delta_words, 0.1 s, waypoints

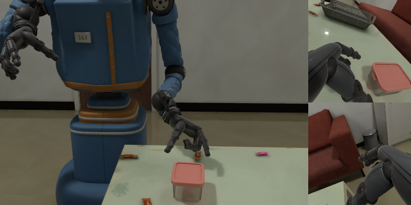R -310 87 730, 69 61 -39, -54 8 -84, 96, tips 17 -13 122, 29 106 124, 6 107 125, -18 107 121. L 99 366 767, -15 60 -79, -99 -9 12, 71, tips 17 13 122, 29 -105 124, 6 -44 75, -13 -40 67. Camera 436, 0 27 96, 100 1 0

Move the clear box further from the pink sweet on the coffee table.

R right 1 tipaway 0 L right 0 tipaway 0 close 1t500500500i500500500m500500500r500501500
